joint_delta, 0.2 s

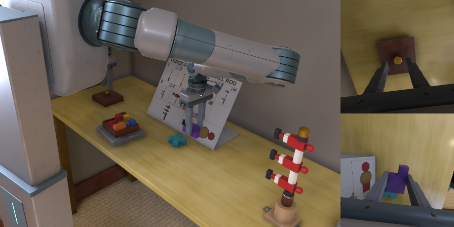R joints 70 48 -102 122 -116 76 1, 454 -227 126, 0 -1 -100, -98 21 0, 49. L joints 73 53 -105 90 79 -62 31, 584 396 84, 0 0 -100, -16 -99 0, 48. Torso joints 843. Base. Camera -528 -828 813, 71 52 -48, 60 -80 3

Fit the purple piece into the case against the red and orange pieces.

R483409509512484539603490 L499500500498500501499500 B500500500
